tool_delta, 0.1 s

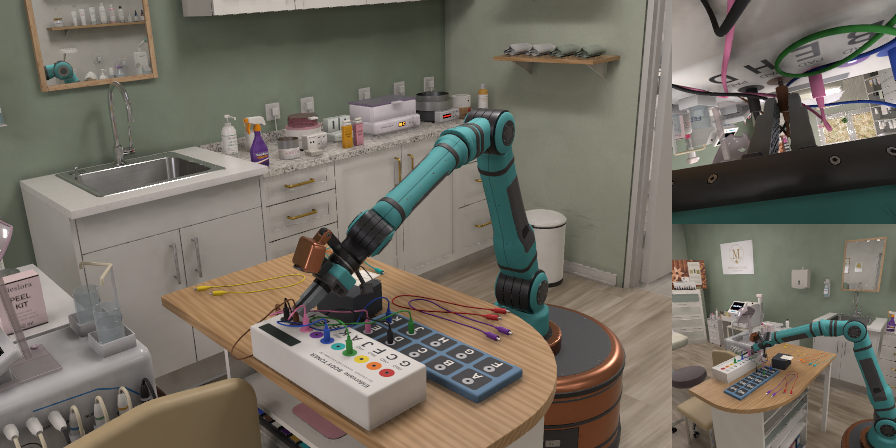R -110 633 1330, -70 59 -40, 50 0 -87, 11. Base. Camera 740, -2 32 95, 100 6 0

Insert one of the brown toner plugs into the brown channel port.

R503498501494494508489 B500500500
